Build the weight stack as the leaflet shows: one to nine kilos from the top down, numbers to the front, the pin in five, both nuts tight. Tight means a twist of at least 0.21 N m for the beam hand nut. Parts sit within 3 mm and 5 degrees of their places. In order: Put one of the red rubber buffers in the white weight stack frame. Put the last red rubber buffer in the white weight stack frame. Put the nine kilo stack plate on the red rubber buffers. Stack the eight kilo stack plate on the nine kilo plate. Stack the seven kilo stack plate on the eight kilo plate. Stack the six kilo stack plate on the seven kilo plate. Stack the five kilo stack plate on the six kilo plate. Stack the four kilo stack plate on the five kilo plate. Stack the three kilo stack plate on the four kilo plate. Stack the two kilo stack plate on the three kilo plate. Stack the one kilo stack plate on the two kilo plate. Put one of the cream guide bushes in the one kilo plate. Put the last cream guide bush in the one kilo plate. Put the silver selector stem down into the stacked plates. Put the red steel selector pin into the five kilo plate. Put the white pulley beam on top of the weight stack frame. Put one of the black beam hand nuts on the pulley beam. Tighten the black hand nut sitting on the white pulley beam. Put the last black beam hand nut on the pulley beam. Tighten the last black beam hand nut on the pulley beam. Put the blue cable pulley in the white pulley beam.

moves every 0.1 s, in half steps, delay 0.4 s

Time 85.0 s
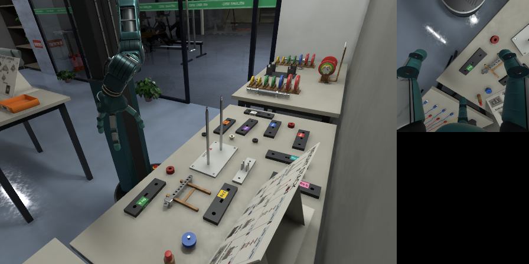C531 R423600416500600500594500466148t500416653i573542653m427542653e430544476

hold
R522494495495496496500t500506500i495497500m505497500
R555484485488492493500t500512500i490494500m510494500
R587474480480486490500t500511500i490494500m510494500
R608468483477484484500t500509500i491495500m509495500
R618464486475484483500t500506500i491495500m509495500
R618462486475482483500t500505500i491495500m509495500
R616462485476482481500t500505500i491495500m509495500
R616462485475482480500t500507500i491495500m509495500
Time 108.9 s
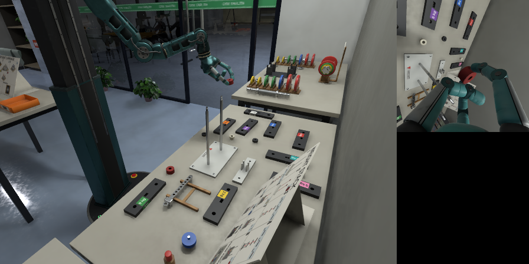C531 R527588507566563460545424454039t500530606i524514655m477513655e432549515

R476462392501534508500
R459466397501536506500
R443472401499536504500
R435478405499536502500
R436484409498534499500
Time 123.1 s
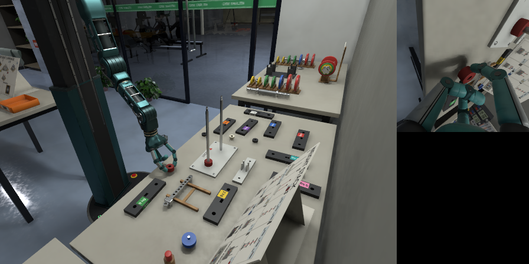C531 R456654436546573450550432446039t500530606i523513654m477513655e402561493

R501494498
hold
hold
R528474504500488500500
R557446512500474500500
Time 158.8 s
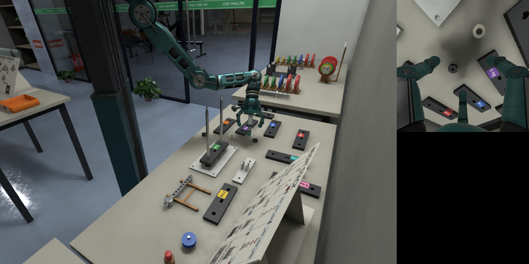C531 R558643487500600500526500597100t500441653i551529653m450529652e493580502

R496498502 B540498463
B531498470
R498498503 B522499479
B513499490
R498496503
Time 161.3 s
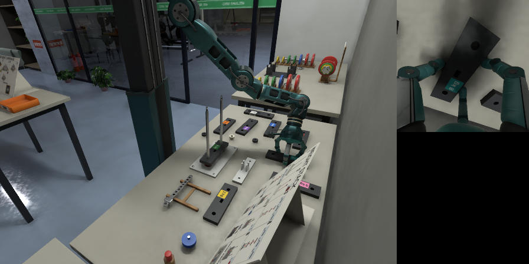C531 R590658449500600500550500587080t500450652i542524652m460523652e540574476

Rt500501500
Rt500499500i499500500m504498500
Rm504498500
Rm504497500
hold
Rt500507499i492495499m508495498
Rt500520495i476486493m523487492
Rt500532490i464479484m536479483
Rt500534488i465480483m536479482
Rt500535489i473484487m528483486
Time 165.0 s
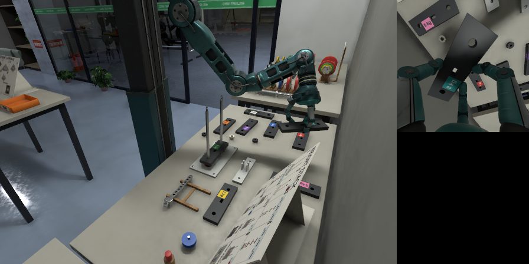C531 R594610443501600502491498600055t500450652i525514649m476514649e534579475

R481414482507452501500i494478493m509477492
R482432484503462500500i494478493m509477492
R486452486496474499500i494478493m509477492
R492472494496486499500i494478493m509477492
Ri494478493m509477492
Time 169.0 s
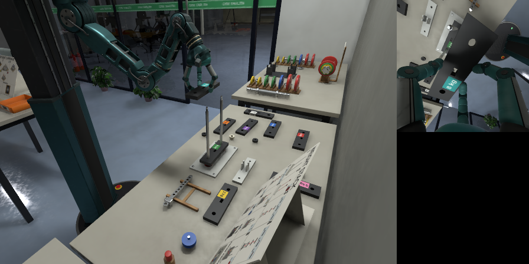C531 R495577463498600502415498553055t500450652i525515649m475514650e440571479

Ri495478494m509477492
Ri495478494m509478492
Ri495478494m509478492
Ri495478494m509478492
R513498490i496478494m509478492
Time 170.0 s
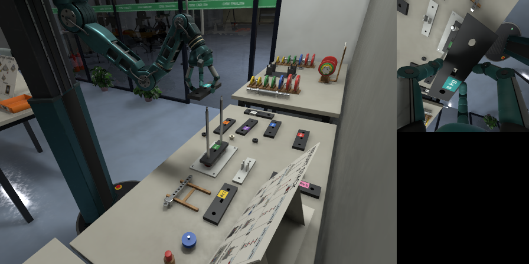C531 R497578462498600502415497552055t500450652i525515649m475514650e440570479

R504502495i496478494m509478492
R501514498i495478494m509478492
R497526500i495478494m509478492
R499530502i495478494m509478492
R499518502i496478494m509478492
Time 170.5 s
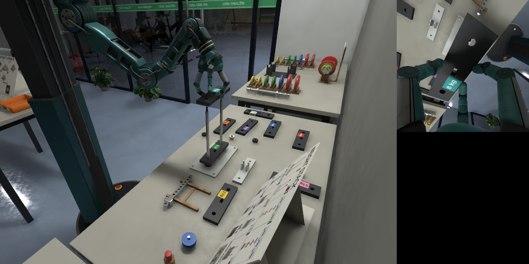C531 R505581457498600503415497553055t500450652i525515649m475514650e443567476

Ri496478494m509478492
Ri495478494m509478492
Ri495478494m509478492
Ri495478494m509478492
Ri496478494m509478492
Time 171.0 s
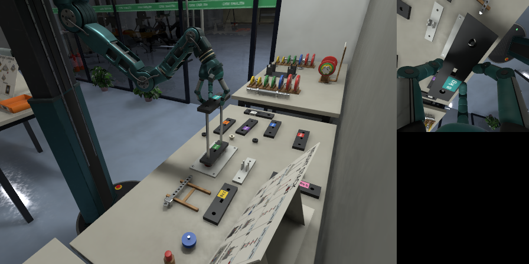C531 R505589457498600502415497553055t500450652i525515649m475514650e440571476

Ri496478494m509478492
R496490499i495478494m509478492
Ri495478494m509478492
R497492500i495478494m509478492
Ri496478494m509478492
Ri496478494m509478492
R499494502498500499500i495478494m509478492
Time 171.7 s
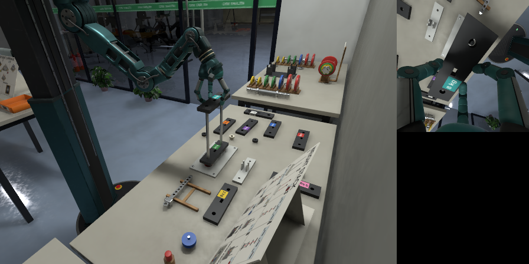C531 R505588457498600502415497553055t500450652i525515649m475514650e440571476

R499498502i495478494m509478492
R499504502i495478494m509478492
R499514502i496478494m509478492
R497528500i496478494m509478492
R497552500498500499500i495478494m509478492
R498572499i495478494m509478492
R497592500i495478494m509478492
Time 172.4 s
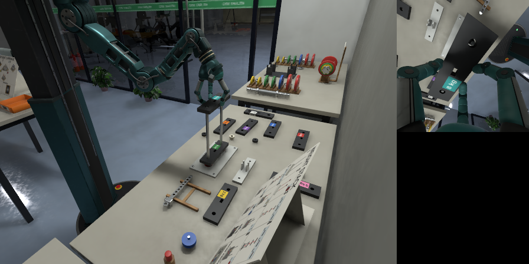C531 R505590457498600502415497553055t500450652i525515649m475514650e439571477

R499600502i495478494m509478492
R499604502i495478494m509478492
R497602500i495478494m509478492
R497600500i495478494m509478492
R498590499i495478494m509478492
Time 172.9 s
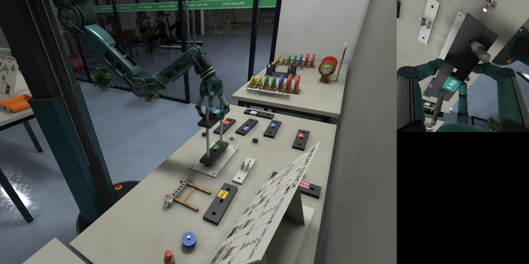C531 R505608457498600502415497553055t500450652i525515649m475514650e433577478

R500570500i495478494m509478492
R500550500i495478494m509478492
R499532502i495478494m509478492
R499518502i495478494m509478492
R500504500i495478494m509478492
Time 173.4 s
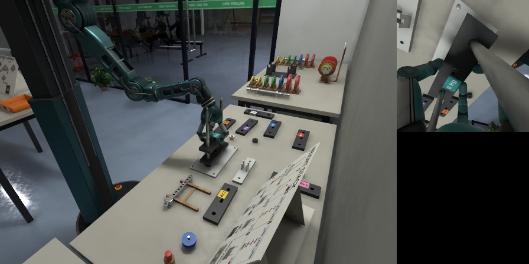C531 R505637457497600502415497553055t500450652i525515649m475514650e427582480

Ri495478494m509478492
Ri495478494m509478492
Ri495478494m509478492
Rt500496500i512507500m488507500
Rt500478499m489506500
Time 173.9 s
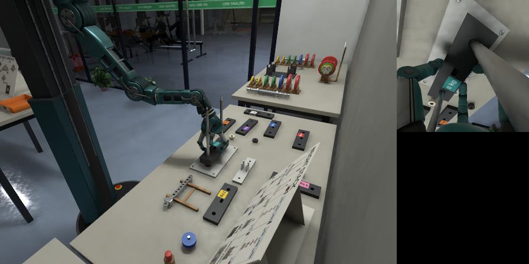C531 R505647457498600502415498553055t500450652i525515649m475514650e427582480

Rt500475497i512507500m489506499
R496506502t500481498i513508500m488507499
Rt500502501i509505501m491505501
Rt500510502i504502502m495503502
Rt500510502i500500502m500500503
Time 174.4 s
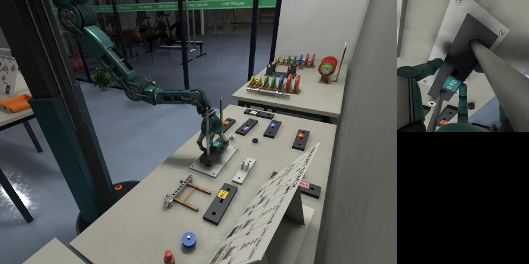C531 R505646457499600501415498553069t500445652i532518649m469518649e427582480

R500500500t500506501i498499502
hold
hold
hold
hold
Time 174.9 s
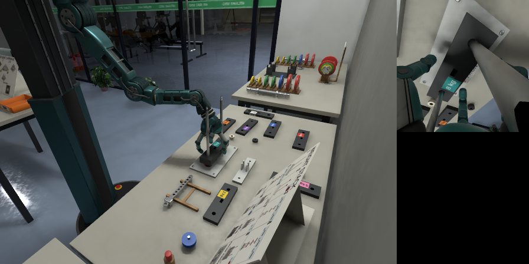C531 R505647457499600501415498553092t500436652i543525651m458524651e426582480

hold
R500500500
R503502500
hold
R500500500
hold
R499498502t500507500i506503500m493504500
R500476500t500503500i509505500m490506500
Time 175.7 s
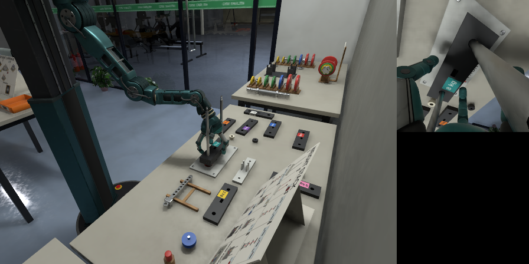C531 R505647457499600501415498553088t500439652i542524652m460523652e427582480

R501446498
R504416495m495503500
R507392495
R505378497
R504374498
R503370500
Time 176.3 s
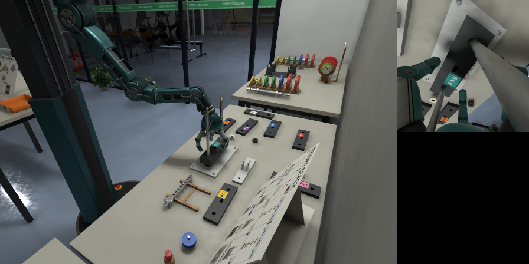C531 R505642457499600501415498553097t500442652i549528652m452528652e426582480

R500370500
R502372504
R506382512499500502500
R521446542497500498500
R535526576492500494500
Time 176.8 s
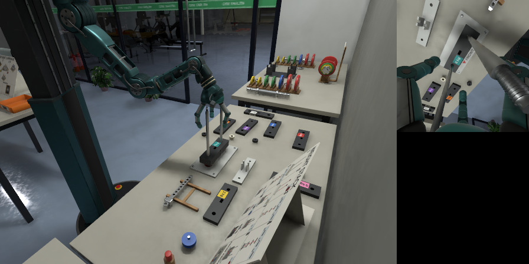C531 R506610456499600501415499553100t500442652i550529652m450529652e432578478

R534574593491502493500
R525588594492506491500
R509594586495508491500
R491598579499510492500
R483604570502510497500
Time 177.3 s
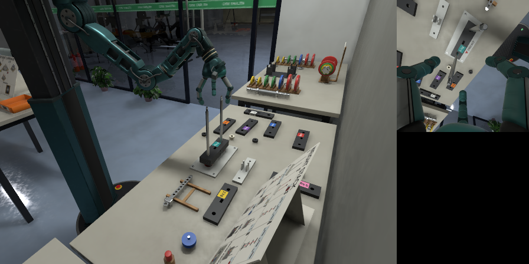C531 R510591465502600498415502553100t500442652i550529652m450529652e440571482

R484608566504506501500
R495604562506500505500
R505598558507496511500
R506578548507494511500
R497556536506494505500
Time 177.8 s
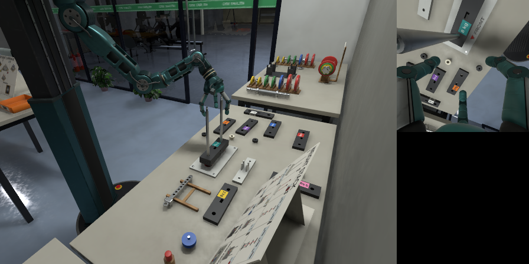C531 R512617487507600494420509559100t500442652i550529652m450529652e430580495

R496530522
hold
R499500502500500500500
hold
hold
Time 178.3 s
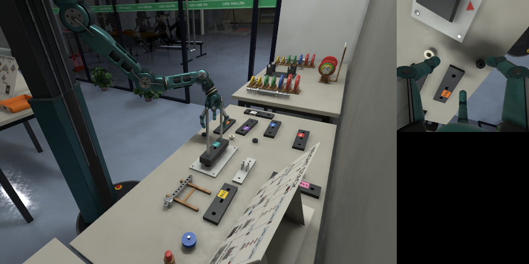C531 R511641502500600500418500557100t500442652i550529652m450529652e432578500

B504500501
B514500502
B525500503
B536500505
B545500508
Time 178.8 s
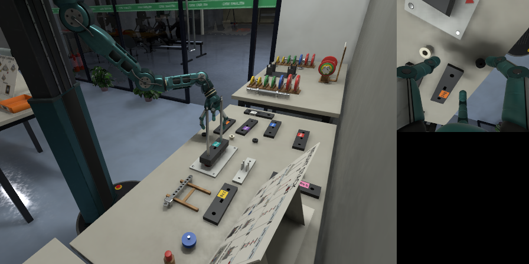C531 R511642503500600500418500557100t500442652i550529652m450529652e432578500

R506504499 B553501509
B559501509
B563501507
B566501507
B566501508
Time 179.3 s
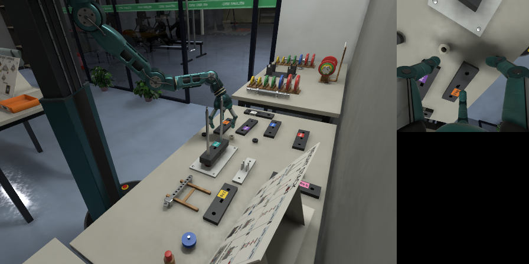C531 R525642504500600500417500556100t500442652i550529652m450529652e446579501

B564501508
B560500507
B554500506
B547500507
B537500506
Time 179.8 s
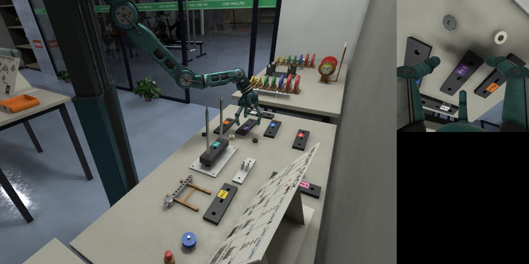C531 R560642509500600500415500553100t500442652i550529652m450529652e481578503

B527500504
B516500502
hold
hold
R494522501t500502500i499499500m501499500 B500500500
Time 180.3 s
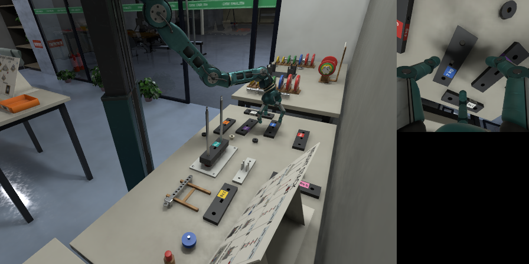C531 R587643514500600500414500551100t500442652i550529652m450529652e508578506

R494550501t500506500i495497500m505497500
R499560502
R502552501i495497500m505497500
R502540501t500502500i496498500m504498500
R497528500t500510499i487492499m513492499
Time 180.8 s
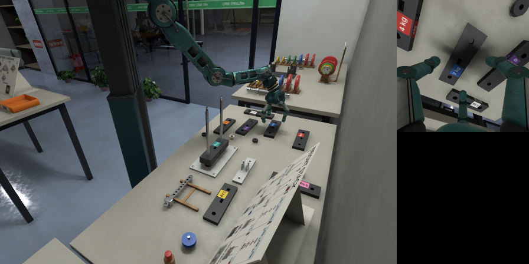C531 R590644515500600500414500551099t500442652i550529652m450529652e512578507

R497514500t500502500i497498500m503498500
Ri502501500m498501500
hold
hold
R500478500t500498500i503501500m497502500
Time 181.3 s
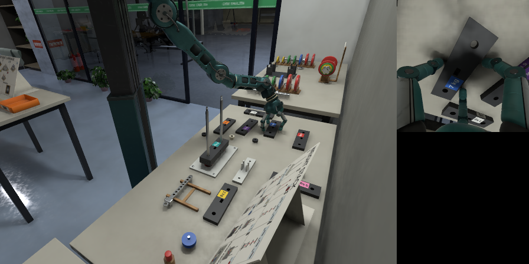C531 R590657515500600500414500551081t500450652i542524652m458524652e516575508

R500456500t500493500i507504500m493504500
R500446500t500492500m493504500
R498448499
R500454500
R500464500
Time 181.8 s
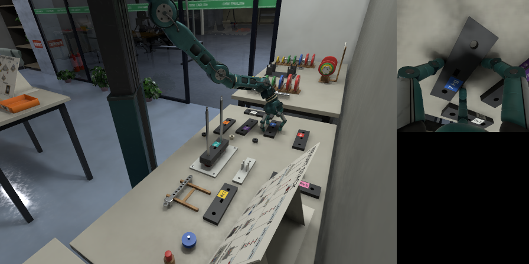C531 R590656515500600500414500551084t500450652i544525652m457525652e515576508

R500480500
hold
hold
hold
R503526500t500506500i495497500m505497500
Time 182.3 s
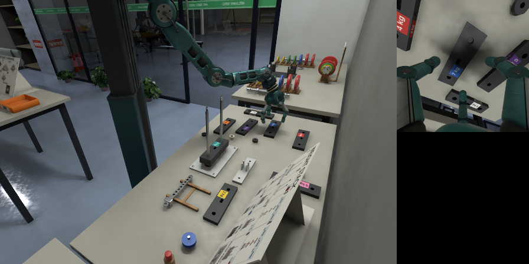C531 R590643515500600500414500551099t500442652i550529652m450529652e511579507

R506552499
R506560499
R503552500t500502500i496498500m504498500
R500540500t500510499i487492499m513492499
R499530502t500502500i497498500m503498500
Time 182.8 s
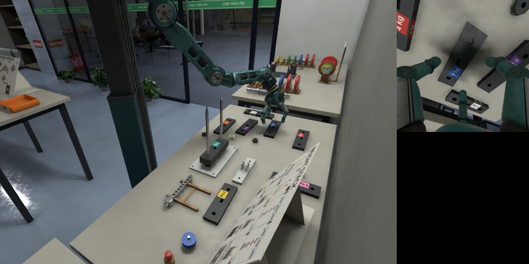C531 R590646515500600500414500550094t500445652i548528652m452528652e512579507

R500516500i502501500m498501500
Ri506503501m495503501
hold
hold
R500480500t500497500i504502500m498501500
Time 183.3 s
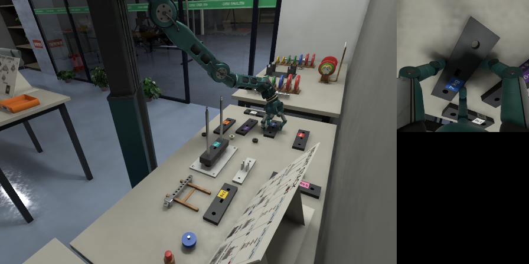C531 R591658515500600500414500551076t500452652i539523652m460523652e517574508

R500458500t500492500i509505500m492504500
R499448502i507504500m493504500
R499448502t500495500i504502500m495503500
R500454500
R500462500
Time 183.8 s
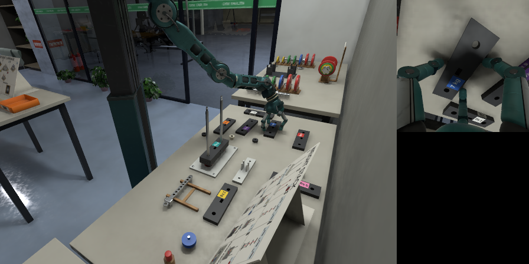C531 R591655515500600500414500551087t500448652i545526653m455526653e516575508

R498480499
hold
R500500500
hold
hold
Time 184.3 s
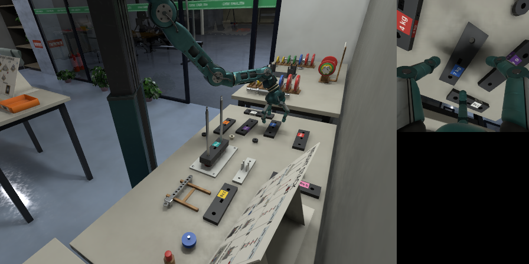C531 R591643515500600500414500551100t500442652i551529653m449529653e512578507

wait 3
R500528500t500506500i496498500m504498500
R500554500498500499500
R499558502i496498500
R502550501t500503500i496498500m504498500
R500540500t500499500i500500499m500500499
R498530499t500506499i492495499m508495499
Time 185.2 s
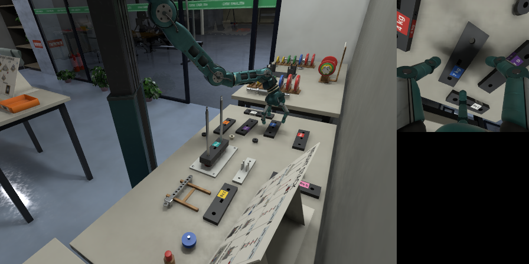C531 R591647515500600500414500551096t500445652i549528653m451528653e513578507

R500516500t500501500i498499500m502499500
Rt500505500i494496500m506496500
R498502499t500499501i501501501m499500501
Rt500499500
hold
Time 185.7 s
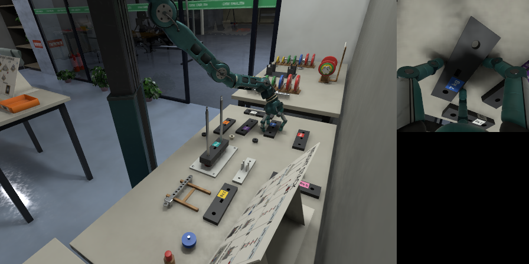C531 R591658515500600500414500551083t500450652i543525652m456525652e517574508

Rt500503500i498499500m502499500
Rt500505500i496498500m504498500
Rt500505500
Rt500505500i496497500m504497500
Rt500499500i496497500m504497500
Rt500499500i499500500
Rm504497500
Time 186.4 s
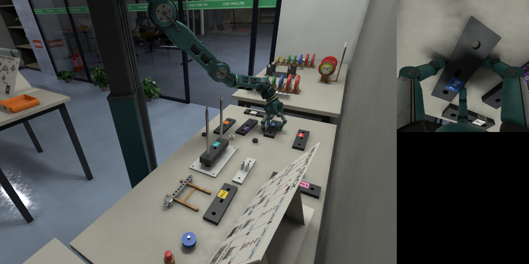C531 R591658515500600500414501550079t500453652i542524652m458524652e517574508

hold
Rm504497500
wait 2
Rm505497500
hold
Rt500507499i492495499m508495498
Rt500520495i476486493m523487492
Rt500531490i464479484m536479483
Rt500534488i465480483m536479482
Rt500535489i473484487m529483486
Ri480487491m522486490
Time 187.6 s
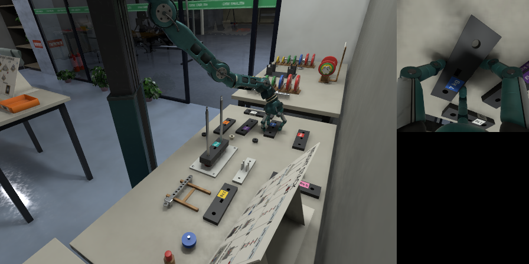C531 R591658516500600500414500550072t500454652i538522652m463521652e517574508

Ri482487492m520486490
Ri483487492m519485490
R502496497i483486492m518484490
R502484497i484485491m518483490
R501468498i484484491m517482490
R504444501i485483491m517481490
R502430501i485482491m516480490
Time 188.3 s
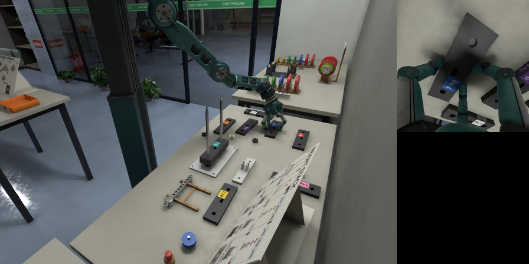C531 R591658515500600500414500550055t500450652i525514649m475514649e517574508

R500428500i486482491m516480490
R500442500i476486486m525485485
R502466501
hold
Ri479488488m524486486
